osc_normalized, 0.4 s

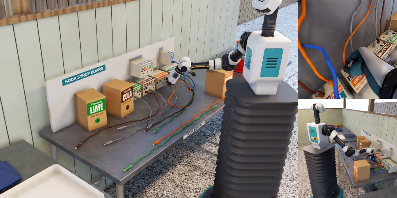R 411 -649 59, 22 -74 -63, 55 63 -55, 0, tips 15 37 124, 16 55 126, 6 44 67, -10 40 59, -21 40 54. Base. Camera 630 1645 1053, -2 -90 -44, -100 2 1

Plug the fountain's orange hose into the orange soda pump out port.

[0.029, -0.008, 0.011, 0.000, 0.000, 0.000, 1.00, 0.000, 0.000, 0.000, 0.000, 0.000, 0.000, 0.000, 0.001, -0.015, 0.001, 0.004, -0.008, -0.003, 0.007, -0.010, 0.000, 0.000, 0.000]
